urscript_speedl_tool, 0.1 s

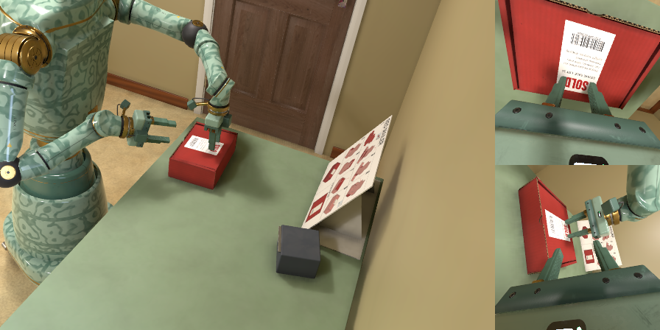R -111 916 1359, 92 21 33, 24 -97 -7, 58. L 36 975 1418, 2 100 -1, 27 0 96, 42. Base. Camera 1830, 9 59 80, 99 -15 0

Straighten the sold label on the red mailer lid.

speedl(in_tool([-0.209, 0.050, -0.090, 0.00, 0.00, 0.00]), a=5) # right
rq_move(107) # right
speedl(in_tool([0.003, -0.001, 0.040, 0.00, 0.00, 0.00]), a=5) # left
rq_move(158) # left
set_base([0.000, 0.000, 0.00])
